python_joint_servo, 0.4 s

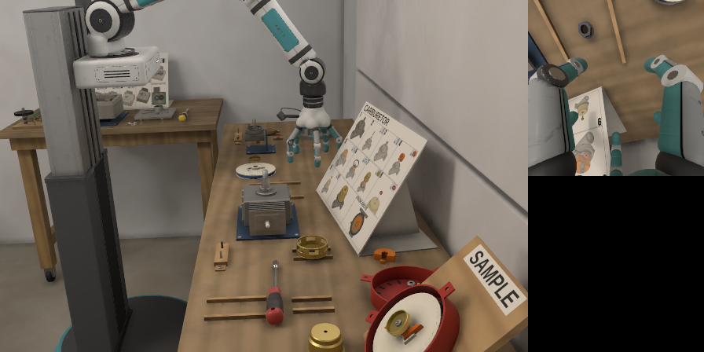R joints 13 60 83 0 36 -31, 646 -131 945, 0 0 -100, 95 31 0, 135, tips 0 -75 147, 72 -24 147, 44 61 147, -43 61 147, -72 -23 147. Torso joints 888. Base. Camera 443 -1696 1446, 3 94 -34, 100 -5 -4
arm.servo_j([0.222, 1.047, 1.454, 0.002, 0.635, -0.539])
arm.gripper.move(0.135)
arm.move_thumb(0.000, -0.075, 0.147)
arm.move_index(0.072, -0.024, 0.147)
arm.move_middle(0.044, 0.061, 0.147)
arm.move_ring(-0.043, 0.061, 0.147)
arm.move_little(-0.072, -0.023, 0.147)
torso.move(0.888)
base.move(0.000, 0.000, 0.000)

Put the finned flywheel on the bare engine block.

arm.servo_j([0.223, 1.048, 1.452, 0.005, 0.636, -0.538])
arm.move_thumb(0.000, -0.075, 0.146)
arm.move_index(0.071, -0.024, 0.146)
arm.move_ring(-0.046, 0.061, 0.147)
arm.move_little(-0.071, -0.023, 0.146)
base.move(-0.002, -0.017, -0.004)
